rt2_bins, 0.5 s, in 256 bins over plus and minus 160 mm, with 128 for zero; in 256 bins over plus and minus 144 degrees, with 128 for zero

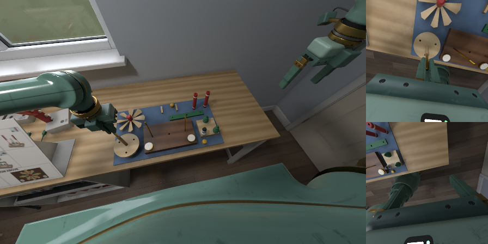R 360 -442 347, -1 1 -100, 0 -100 -1, 110. L 400 209 198, 0 0 -100, 0 -100 0, 7. Base. Camera 133 -14 610, 51 -11 -85, -21 -98 0

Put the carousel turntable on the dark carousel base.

0 128 128 128 128 128 128 0 127 127 144 128 128 128 255 128 128 128
